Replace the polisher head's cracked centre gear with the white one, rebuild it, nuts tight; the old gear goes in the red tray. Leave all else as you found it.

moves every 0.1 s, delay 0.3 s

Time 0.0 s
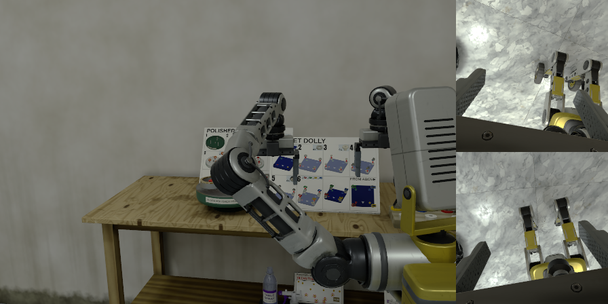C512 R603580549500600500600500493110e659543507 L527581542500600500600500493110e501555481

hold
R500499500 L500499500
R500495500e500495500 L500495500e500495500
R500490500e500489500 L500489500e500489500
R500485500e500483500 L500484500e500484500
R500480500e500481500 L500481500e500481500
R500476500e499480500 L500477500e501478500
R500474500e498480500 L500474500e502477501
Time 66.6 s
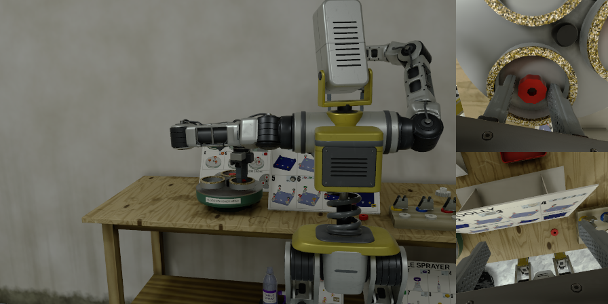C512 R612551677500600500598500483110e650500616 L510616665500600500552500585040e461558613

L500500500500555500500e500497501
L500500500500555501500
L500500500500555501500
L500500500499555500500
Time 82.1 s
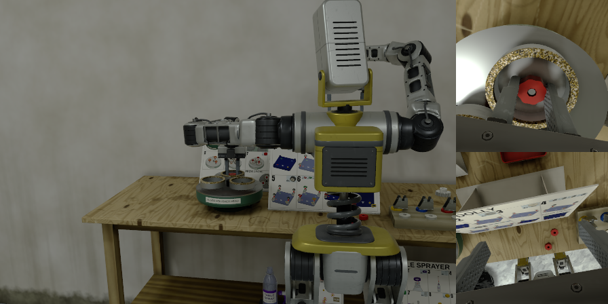C512 R612551677500600500598500483110e650500616 L501617694500600500600500495030e470559629

L501500500500445500500
L501500500501445500500e500498501
L501500500501445500500
L501500500500445500500
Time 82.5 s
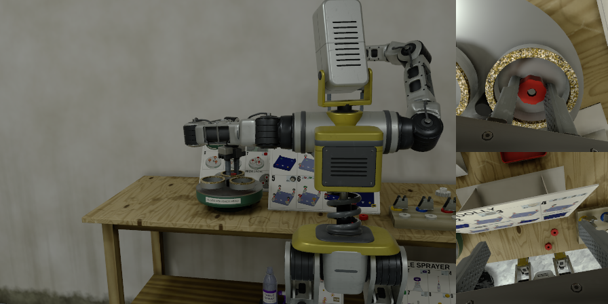C512 R612551677500600500598500483110e650499616 L501617694500600500578500563030e470559629

L501500500500445500500
L501500500501445500500
L501500500501448500500e499498499
L501500501501464500500
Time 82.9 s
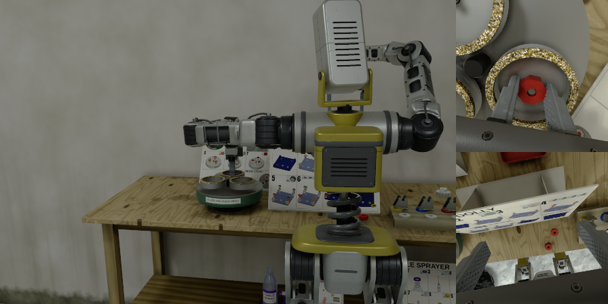C512 R612551677500600500598500483110e650500616 L501617694500600500506500600030e470559629

L501500501501482500510
L501500501501493500500
hold
hold
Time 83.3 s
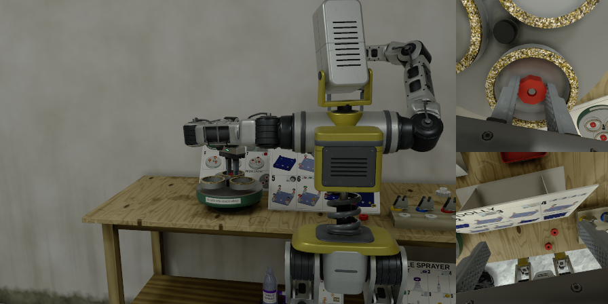C512 R612551677500600500598500483110e650499616 L501617693500600499434500575030e470559629

L499500500500500500500
hold
L500500500
hold
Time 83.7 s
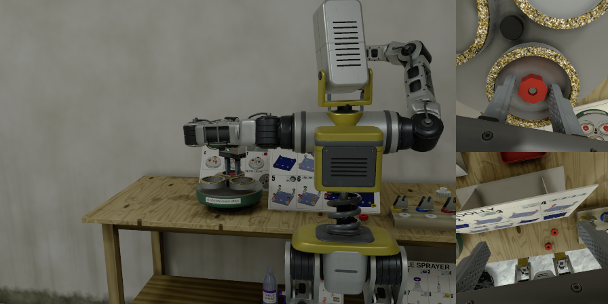C512 R612551677500600500598500483110e650500616 L501617694500600500427500568040e470559629

hold
L500500500500523500500
L500500500500546500500
L500500500500554500500
L500500500500555500500
L500500500500555500500
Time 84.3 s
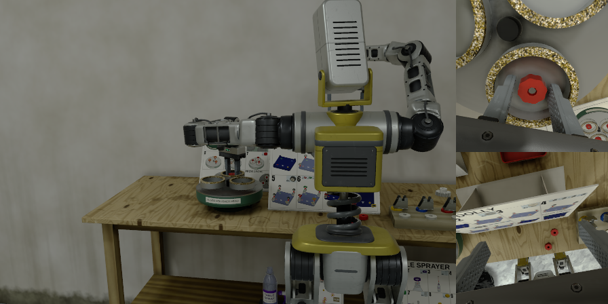C512 R612551677500600500598500483110e650500616 L501617694500600500437500577040e470559628

L500500500500555500500e500496501
L500500500500555500500
L500499500500555500500
L500500499500555500500
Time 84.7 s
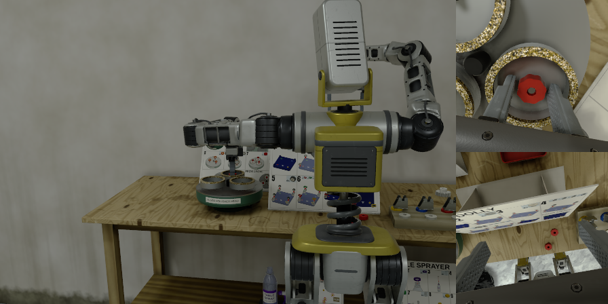C512 R612551677500600500598500483110e650500616 L501617694500600500514500599040e470560628

L500500500500555500500
L500500500500555500500
L500500500500555500500e500496501
L500500500500555501500
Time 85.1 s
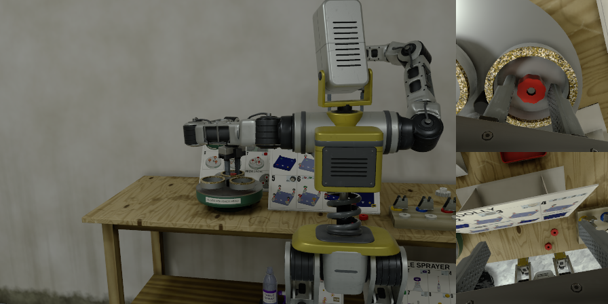C512 R612551677500600500598500483110e650500616 L501616694500600500583500556040e470559628

L499500500500555501500
L500501500500555500500
L500500500500555500500
L500500500500555500500
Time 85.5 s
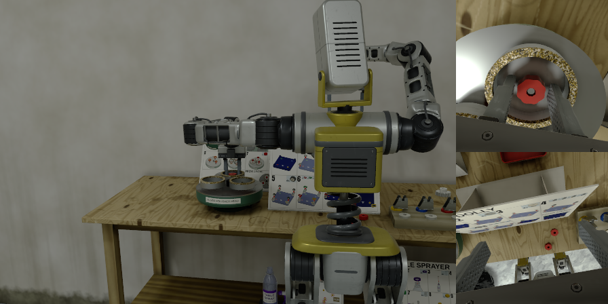C512 R612551677500600500598500483110e650500616 L501616694500600500597500476040e470558628

L500500500500555500500
L500500500500555500500e500498500
L500500500500555501500
L500500500500554501500
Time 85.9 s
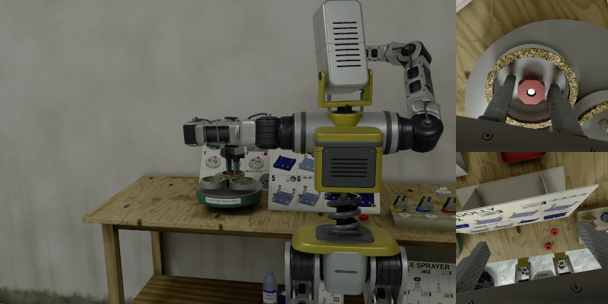C512 R612551677500600500598500483110e650500616 L501617694500600500556500417040e470559628

L500500500500555500500
L500500500500555500500e500497501
L500500500500555500500
L500499500500555500500
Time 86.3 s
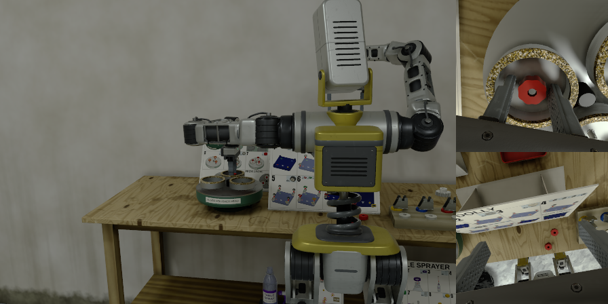C512 R612551677500600500598500483110e650499616 L501617694500600500467500405040e470558628

L499500500500552500500
L499501500500536500500
L500500500500518500500
L500500500500507500500
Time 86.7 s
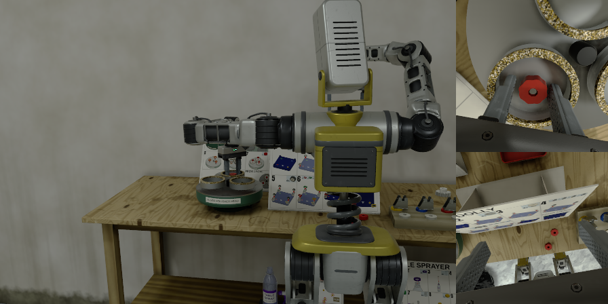C512 R612551677500600500598500483110e650500616 L501616694500600500408500461040e470558629

hold
hold
L500500500500500500460
hold
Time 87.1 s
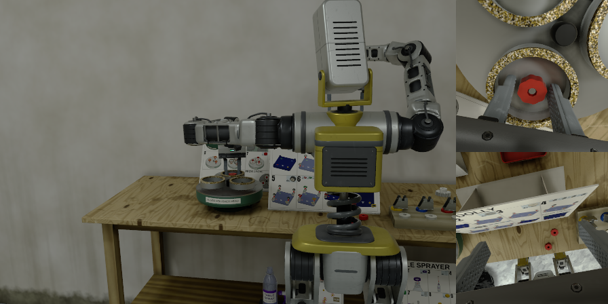C512 R612551677500600500598500483110e650500616 L501617694500600500400500496040e470558628

hold
hold
hold
hold
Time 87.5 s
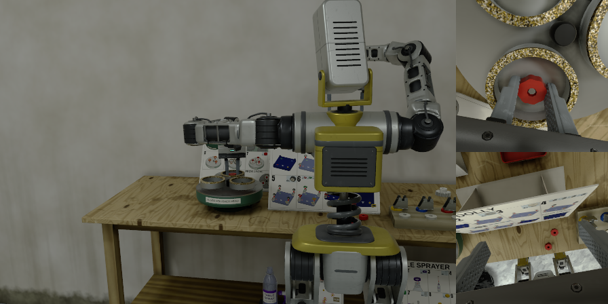C512 R612551677500600500598500483110e650500616 L501617694500600500400500496031e470558628

L501499500500477500500
L501499500500453500500e500499500
L501499500500446500500
L500499500500446500500
L500499500500445500500
L501499500500444500500e500499500
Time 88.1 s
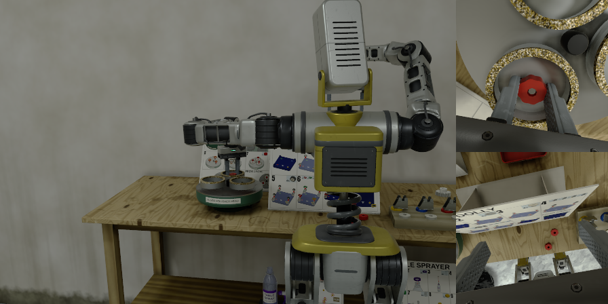C512 R612551677500600500598500483110e650500616 L501617694500600500407500463030e470558628

L501499500500445500500
L501499500500445500500
L501499500500445500500
L501499500500445500500e500499500
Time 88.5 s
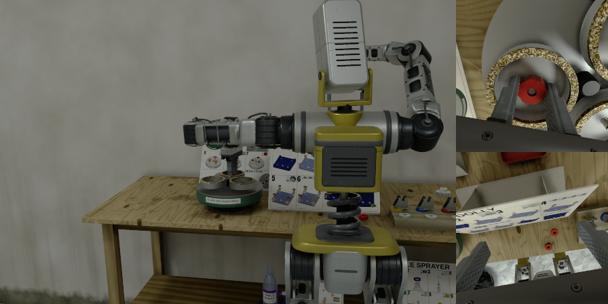C512 R612551677500600500598500483110e650500616 L501617694500600500465500406030e470558628

L501499500500445500500
L501499500500445500500
L501499500500445500500
L501499500500445500500e500499500
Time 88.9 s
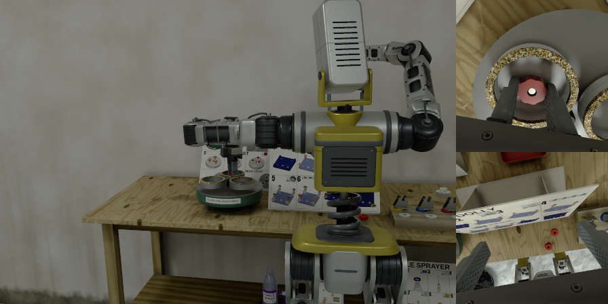C512 R612551677500600500598500483110e650500616 L501617694500600500536500407030e470559628

L501499500500445500500
L501499500500445500500
L500499500500445500500
L501499500500445500500e500497501
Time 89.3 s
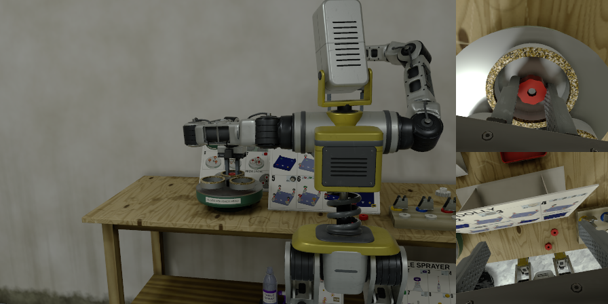C512 R612551677500600500598500483110e650499616 L501617694500600500597500474030e470559628

L501499500500445500500
L501499500500445500500
L500499500500445500500
L500499500500445500500
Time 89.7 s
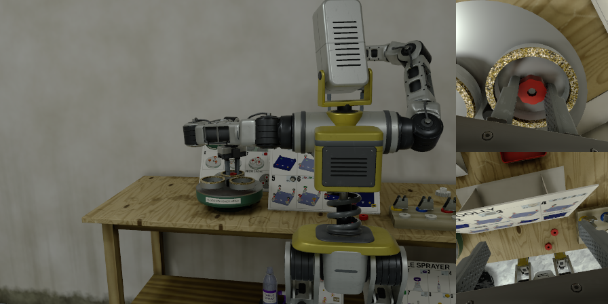C512 R612551677500600500598500483110e650500616 L501616694500600500584500554030e470559628

L500499500500445500500
L501499500500445500500e500498500
L501499500500445500500
L501499500500448500500
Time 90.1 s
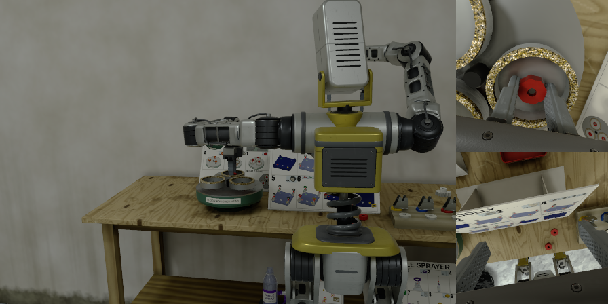C512 R612551677500600500598500483110e650500616 L501616694500600500517500599030e470559628

L500499500500464500500
L500499500500481500510
L500499500500492500500
hold
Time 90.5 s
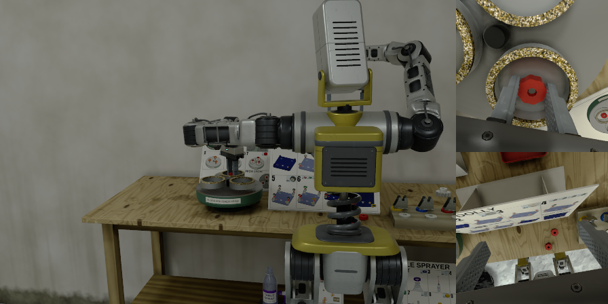C512 R612551677500600500598500483110e650500616 L501616694500600500447500585030e470559628

L500501500
hold
hold
hold
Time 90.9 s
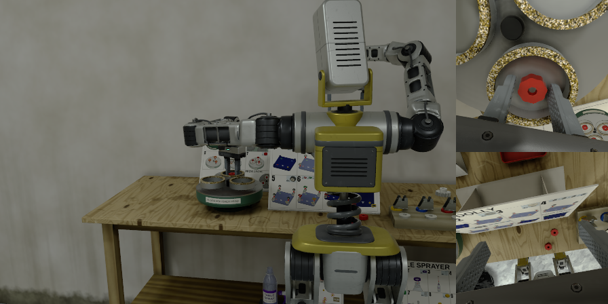C512 R612551677500600500598500483110e650500616 L501616694500600500426500568040e470559628

L500500500500523500500
L500500500500546500500
L500500500500555500500e500496501
L500500500500555500500
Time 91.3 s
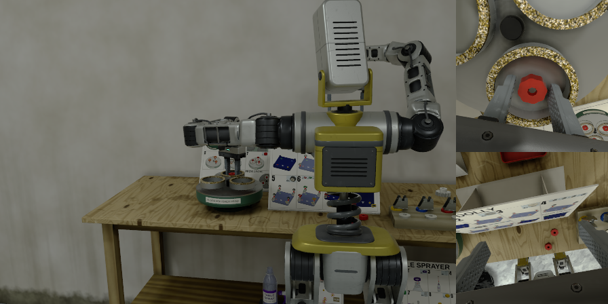C512 R612551677500600500598500483110e650500616 L501616694500600500430500571040e470559628

L500499500500555500500
L500500500500555500500
L500500500500555500500
L500500500500555500500
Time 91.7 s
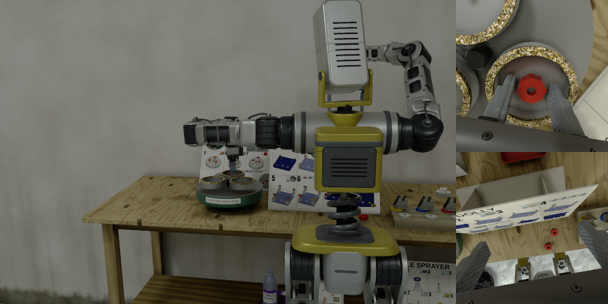C512 R612551677500600500598500483110e650500616 L501616694500600500504500600040e470559629

L500500500500555500500
L500500500500555500500e500498500
L500500500500555500500
L500500500500555500500
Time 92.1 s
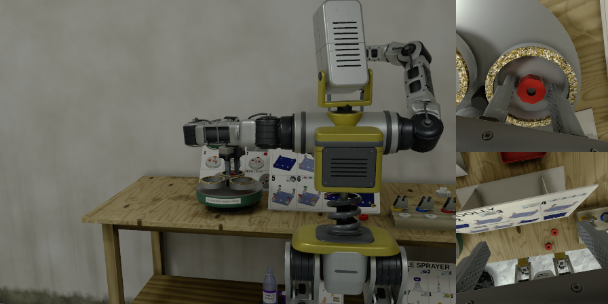C512 R612551677500600500598500483110e650500616 L501616694500600500577500564040e470559628

L500500500500555501500
L500500500500555500500e500496501
L500500500500555500500
L499500500500554500500
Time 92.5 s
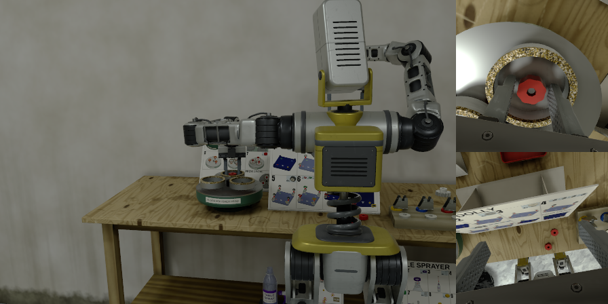C512 R612551677500600500598500483110e650499616 L501616694500600500599500486040e470559628

L500500500500555500500
L500500500500555500500
L500500500500555501500
L500500500500555500500
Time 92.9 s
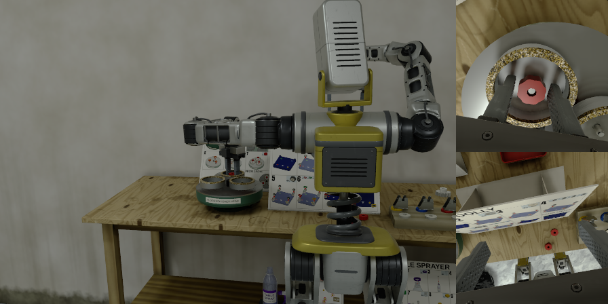C512 R612551677500600500598500483110e650500616 L501616694500600500565500424040e470558628

L500500500500555500500e500496501
L500500500500555500500
L500499500500555500500
L500500500500555500500
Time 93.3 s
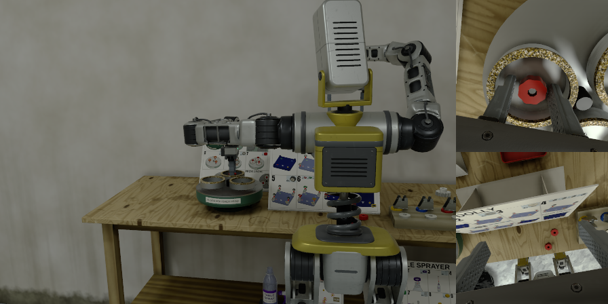C512 R612551677500600500598500483110e650500616 L501616694500600500477500403040e470559629

L500500500500555500500
L500500500500552500500
L500500500500536500500
L500500500500518500500
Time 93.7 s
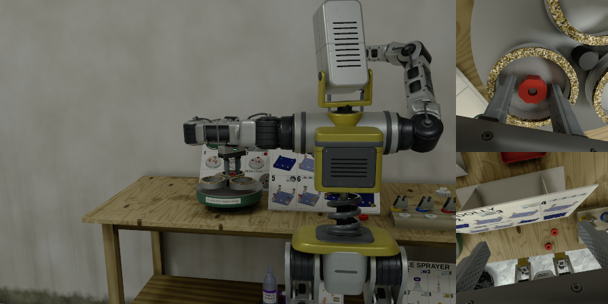C512 R612551677500600500598500483110e650500616 L501616694500600500412500452040e470558629

L500500500500507500500
hold
hold
L500500500500500500460
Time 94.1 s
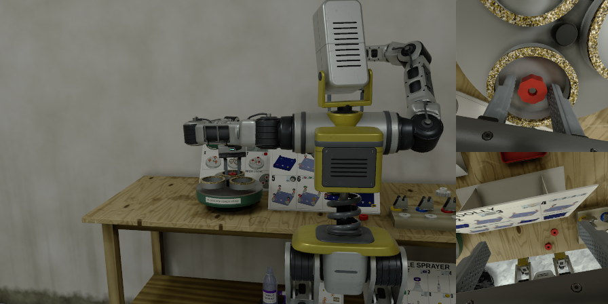C512 R612551677500600500598500483110e650500616 L501616694500600500400500495040e470558629

hold
hold
hold
hold
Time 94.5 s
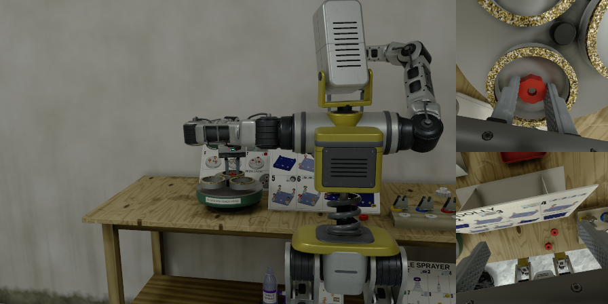C512 R612551677500600500598500483110e650500616 L501616694500600500400500496030e470558629

hold
L501500500500477500500e500497500
L501500500500453500500
L501500500500445500500
L501500500500445500500
L501500500500445500500
L501500500500445500500e500499500
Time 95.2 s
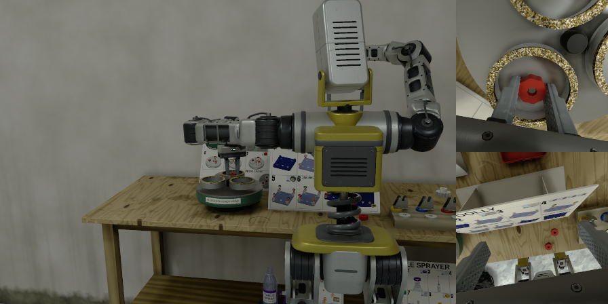C512 R612551677500600500598500483110e650499616 L501616694500600500407500463030e470558629

L501500500500445500500
L501500500500445500500
L501500500500446500500
L501500500500445500500e500497501
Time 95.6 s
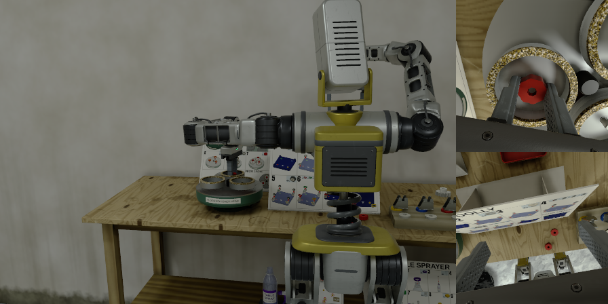C512 R612551677500600500598500483110e650499616 L501616694500600500465500406030e470558629

L501500500500445500500
L501500500500445500500
L501500500500445500500
L501500501500445500500
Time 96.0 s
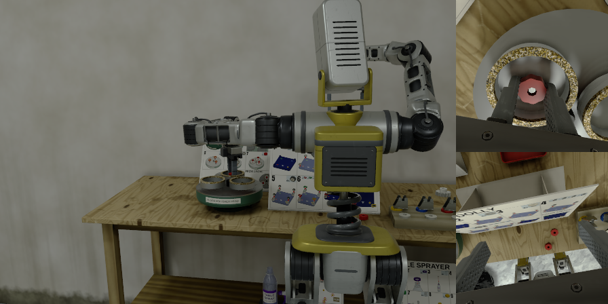C512 R612551677500600500598500483110e650500616 L501616694500600500546500411030e470558629

L501500501500445500500
L501500501500445500500
L500500501500445500500e500498500
L500500501500445500500
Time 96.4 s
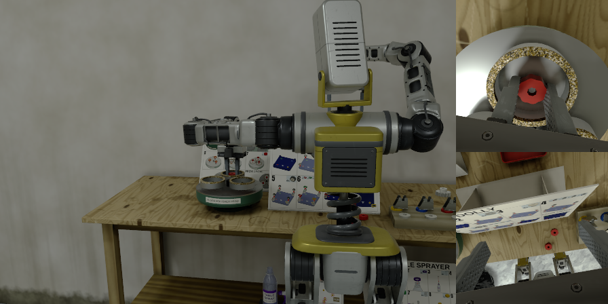C512 R612551677500600500598500483110e650500616 L501616693500600500597500474030e470558628

L500500501500445500500
L500500501500445501500
L500500501500445500500
L500500500500445500500e500498501
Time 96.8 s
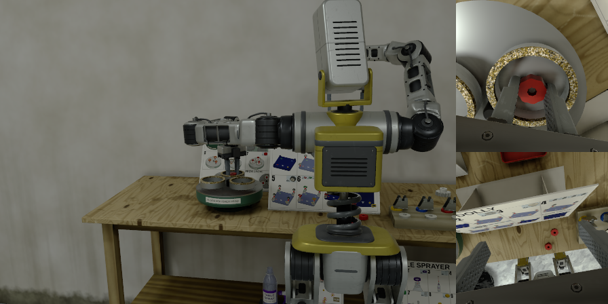C512 R612551677500600500598500483110e650499616 L501616694500600500584500554030e470558628

L500500500500445500500
L500500500500445500500
L500500500500445500500
L500500500500448500500
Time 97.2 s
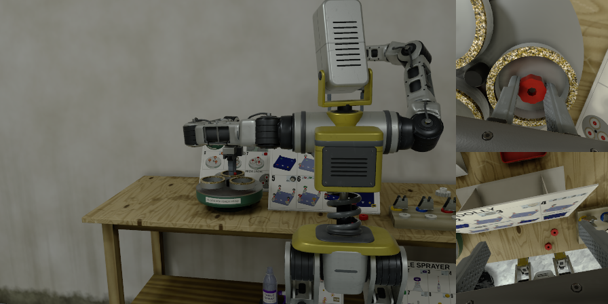C512 R612551677500600500598500483110e650500616 L501616694500600500517500599030e470559628

L500500500500463500500
L500500500500481500510
L500500500500493500500
hold
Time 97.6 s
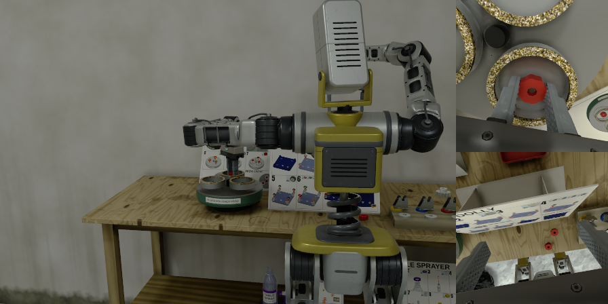C512 R612551677500600500598500483110e650500616 L501616694500600500440500580030e470559628

hold
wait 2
L500500500500523500500
L500500500500546500500e500498500
L500500500500554500500
